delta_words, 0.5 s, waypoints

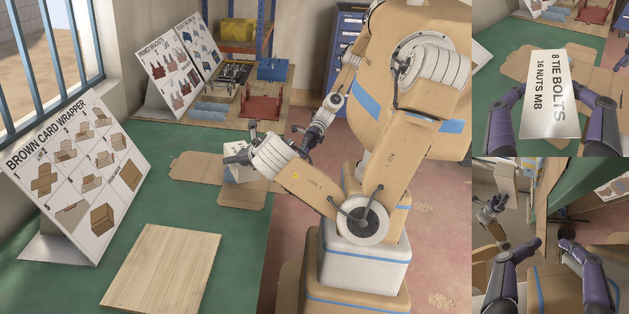R 234 660 1086, -48 25 -84, 5 96 26, 28, tips 0 -22 146, 0 22 147. L 30 548 888, -25 58 78, 95 0 31, 59, tips 0 37 145, 0 -39 146. Base. Camera 664, 1 52 85, 100 -2 0

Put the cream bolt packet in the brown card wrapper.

R right 0 tipaway 0 open 1t500500500i500501500 L right 54 down 7 away 82 cw 20 close 15t500469490i500547482 B500499500
